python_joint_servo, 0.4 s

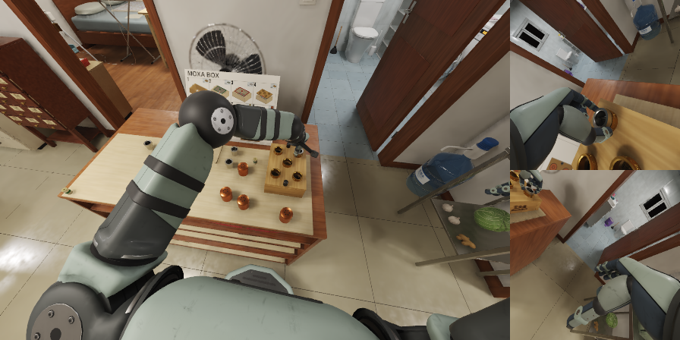R joints 157 1 -82 118 -66 -21 -30, 345 -461 287, 1 0 -100, 100 -4 1, 81, tips 13 -10 103, 18 89 104, 3 90 105, -11 90 102. L joints 118 -13 37 70 25 -6 -17, 614 -75 102, 4 0 -100, -92 39 -4, 21, tips 13 -16 104, 13 -62 106, 5 -37 58, -9 -35 51. Torso joints 711. Base. Head 11 54. Camera 126 11 614, 57 11 -81, 19 -98 0
right.servo_j([2.735, 0.015, -1.427, 2.067, -1.159, -0.359, -0.527])
right.gripper.move(0.081)
right.move_thumb(0.013, -0.010, 0.103)
right.move_index(0.018, 0.089, 0.104)
right.move_middle(0.003, 0.090, 0.105)
right.move_ring(-0.011, 0.090, 0.102)
left.servo_j([2.052, -0.222, 0.640, 1.227, 0.431, -0.096, -0.290])
left.gripper.move(0.021)
left.move_thumb(0.013, -0.016, 0.104)
left.move_index(0.013, -0.062, 0.106)
left.move_middle(0.005, -0.037, 0.058)
left.move_ring(-0.009, -0.035, 0.051)
torso.move(0.711)
base.move(0.000, 0.000, 0.000)
head.move(0.187, 0.948)

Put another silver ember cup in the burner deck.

right.servo_j([2.736, 0.015, -1.428, 2.068, -1.160, -0.360, -0.528])
left.servo_j([2.088, -0.205, 0.657, 1.245, 0.443, -0.117, -0.295])
left.gripper.move(0.026)
left.move_thumb(0.013, -0.012, 0.104)
left.move_index(0.013, -0.067, 0.106)
